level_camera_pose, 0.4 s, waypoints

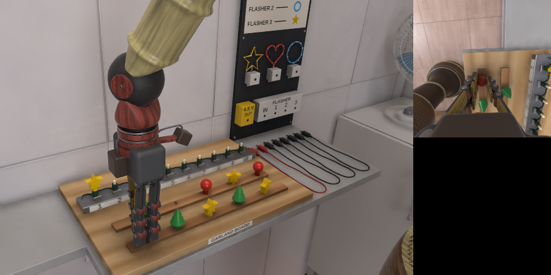R -94 462 554, 0 100 0, -57 0 82, 22. Camera 518, 2 45 89, 100 -5 0
R476615388500600500443500582022

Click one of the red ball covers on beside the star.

R474606392500600500443500582012
